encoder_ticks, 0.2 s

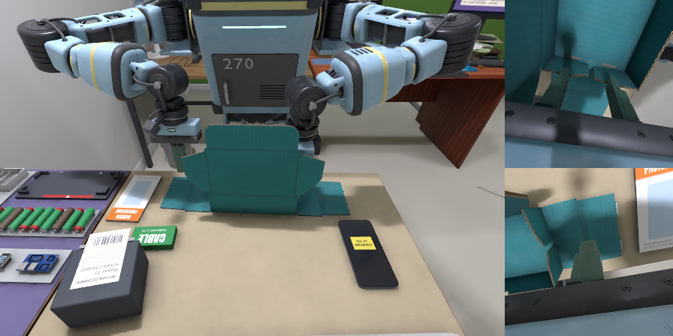R joints 113 46 -101 124 73 -79 82, 432 -179 889, 16 0 -99, -2 -100 -1, 0. L joints 116 31 -105 109 86 -76 -12, 446 111 872, 0 0 -100, -100 2 0, 51. Torso joints 425. Base. Camera 949 25 1293, -79 -4 -62, -4 100 -1
3338,2570,900,3460,2881,1150,2979,0,3366,2395,851,3289,3028,1182,1909,51,425,0,0,2048

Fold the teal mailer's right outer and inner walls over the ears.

3318,2643,893,3416,2941,1163,2854,0,3358,2396,842,3292,3014,1189,1916,52,425,0,0,2048
